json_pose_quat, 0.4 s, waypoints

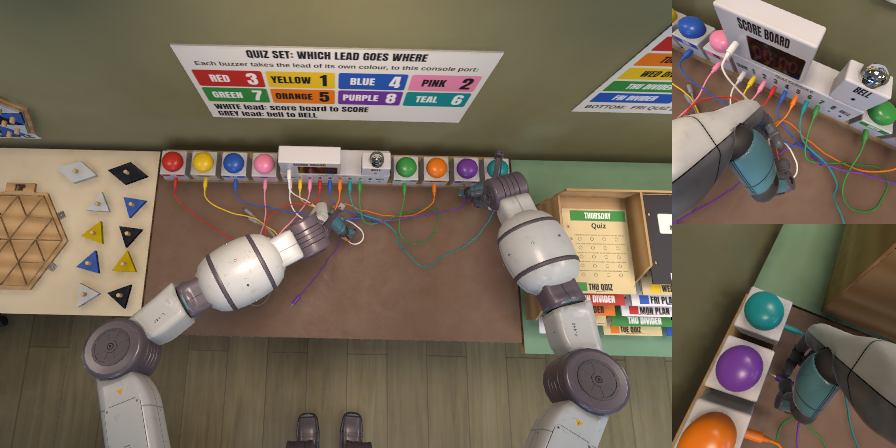R 917 -391 47, 21 55 -81, -8 -82 -57, 0, tips 24 43 133, 28 68 136, 9 56 78. L 807 -37 96, -7 -66 -75, -66 -53 53, 10, tips 24 -36 133, 26 -80 135, 9 -55 93. Base. Camera 558 -4 1236, 22 0 -98, 2 -100 1
{"right": {"position": [0.917, -0.391, 0.047], "rotation": [0.295, -0.949, 0.071, -0.089], "gripper": 0.000, "thumb": [0.024, 0.043, 0.133], "index": [0.028, 0.068, 0.136], "middle": [0.009, 0.056, 0.078]}, "left": {"position": [0.807, -0.037, 0.096], "rotation": [0.343, 0.870, -0.342, 0.097], "gripper": 0.010, "thumb": [0.024, -0.036, 0.133], "index": [0.026, -0.080, 0.135], "middle": [0.009, -0.055, 0.093]}, "base": [0.000, 0.000, 0.000]}

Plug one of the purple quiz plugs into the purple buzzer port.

{"right": {"position": [0.925, -0.391, 0.046], "rotation": [0.294, -0.949, 0.071, -0.090], "thumb": [0.025, 0.048, 0.131], "index": [0.029, 0.064, 0.134]}, "left": {"gripper": 0.011, "index": [0.025, -0.080, 0.136]}}
